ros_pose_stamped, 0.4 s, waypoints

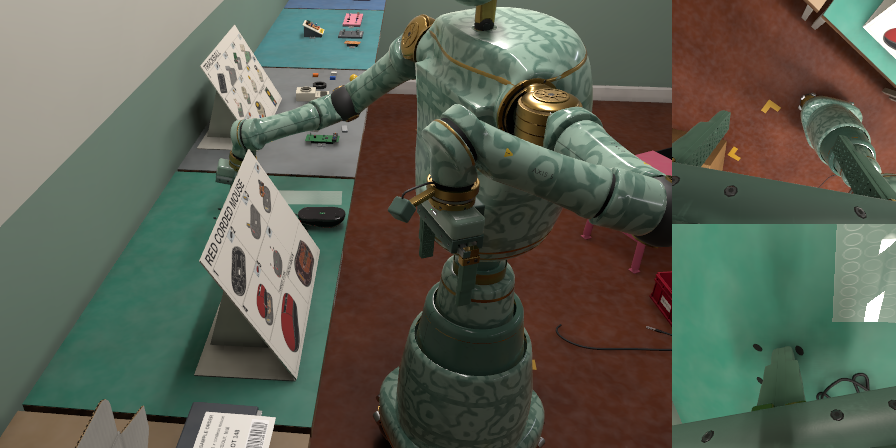R 527 -374 14, 28 -8 -96, -94 19 -29, 0. L 339 442 327, 0 0 -100, 0 -100 0, 110. Base. Camera 725 1137 903, -26 -81 -53, -95 31 -1
right_pose: {position: {x: 0.5267, y: -0.3741, z: 0.0143}, orientation: {x: -0.627, y: 0.765, z: -0.118, w: 0.083}}
right_gripper: {position: 0.0000}
left_pose: {position: {x: 0.3389, y: 0.4415, z: 0.3266}, orientation: {x: 1.000, y: 0.001, z: 0.001, w: 0.001}}
left_gripper: {position: 0.1100}
base: {forward: 0.0000, left: 0.0000, turn_left: 0.000}

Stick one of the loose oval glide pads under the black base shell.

right_pose: {position: {x: 0.5183, y: -0.3718, z: 0.0109}, orientation: {x: -0.629, y: 0.765, z: -0.114, w: 0.079}}
left_pose: {position: {x: 0.3387, y: 0.4412, z: 0.3269}, orientation: {x: 1.000, y: 0.001, z: 0.001, w: 0.001}}
